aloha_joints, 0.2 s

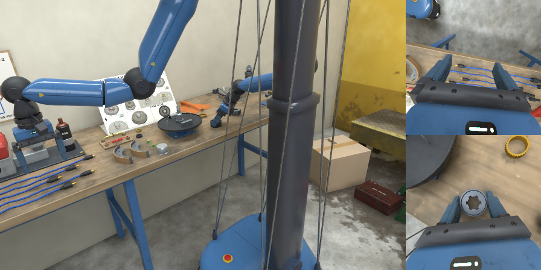R joints -16 -18 94 16 -43 153, 394 -80 24, 47 33 -82, 57 -82 0, 59. L joints 72 27 76 0 -103 -72, 242 703 181, 0 0 -100, 0 100 0, 94. Torso joints 815. Base. Camera -630 731 569, 74 -52 -43, -61 -79 -8
[1.250, 0.466, 1.324, 0.000, -1.790, -1.250, 1.00, -0.287, -0.322, 1.634, 0.274, -0.743, 2.674, 0.63, 0.815, 0.000, 0.000, 0.000]

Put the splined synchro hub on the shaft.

[1.249, 0.466, 1.324, 0.000, -1.790, -1.249, 1.00, -0.286, -0.322, 1.637, 0.273, -0.746, 2.675, 0.52, 0.815, 0.000, 0.000, 0.000]
